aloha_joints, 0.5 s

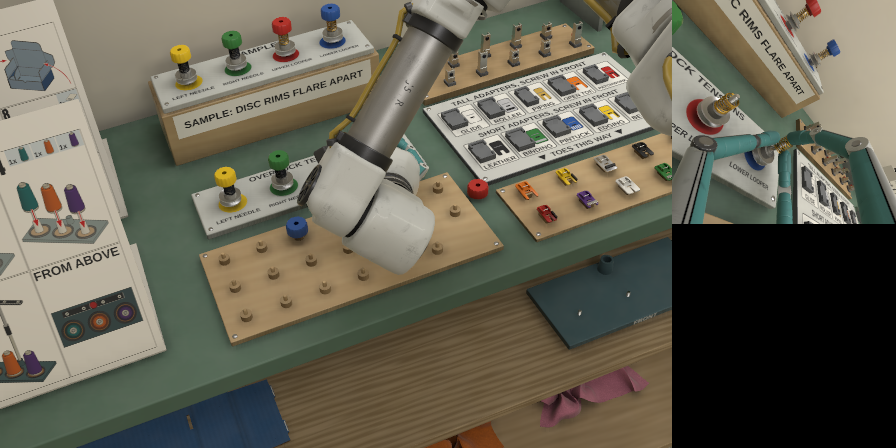R joints 27 97 -68 118 -156 107 25, 172 -740 44, -20 -93 -30, -89 5 46, 12, tips 0 -12 199, 9 5 198, -13 8 199. Torso joints 350. Base. Camera 368 112 732, -10 -71 -70, -97 22 -9
[0.463, 1.695, -1.184, 2.062, -2.717, 1.860, 0.441, 0.07, 0.000, -0.012, 0.199, 0.009, 0.005, 0.198, -0.013, 0.008, 0.199, 0.350, 0.000, 0.000, 0.000]

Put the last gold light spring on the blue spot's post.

[0.463, 1.695, -1.183, 2.062, -2.717, 1.860, 0.440, 0.10, 0.000, -0.015, 0.200, 0.011, 0.006, 0.198, -0.016, 0.010, 0.199, 0.350, 0.000, 0.000, 0.000]
